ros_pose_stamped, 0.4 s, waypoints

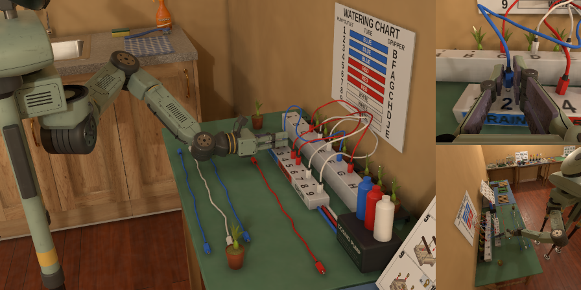R 832 -19 64, 99 -16 -6, -16 -99 0, 13. Base. Camera 133 -1215 720, 34 83 -44, 91 -41 -6
pose: {position: {x: 0.8321, y: -0.0187, z: 0.0644}, orientation: {x: 0.725, y: -0.057, z: 0.684, w: 0.054}}
gripper: {position: 0.0130}
base: {forward: 0.0000, left: 0.0000, turn_left: 0.000}

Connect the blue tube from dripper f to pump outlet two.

pose: {position: {x: 0.8316, y: -0.0188, z: 0.0447}, orientation: {x: 0.725, y: -0.058, z: 0.684, w: 0.054}}
gripper: {position: 0.0001}
